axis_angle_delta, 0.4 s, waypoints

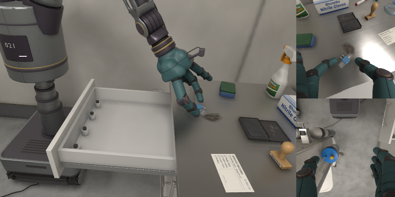R 725 24 381, 0 0 -100, 0 100 0, 202, tips 0 -119 232, 37 116 235, 0 116 235, -37 116 235. L 487 909 182, 17 60 -78, 95 -31 -3, 67, tips 0 51 232, 37 -162 209, 0 -44 235, -37 -162 209. Camera 1148 729 614, -84 -2 -55, -6 100 6

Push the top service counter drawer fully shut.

right position: 0.0 -0.1 0.1; rotation: 0.56 -0.82 -0.04 0.1
left position: -0.4 -6.8 3.2; rotation: -0.25 0.94 0.21 0.2; gripper: 6.3; thumb: 0.0 -0.4 0.0; index: 0.0 -0.3 -0.3; middle: 0.0 0.0 0.0; ring: 0.0 -0.3 -0.3
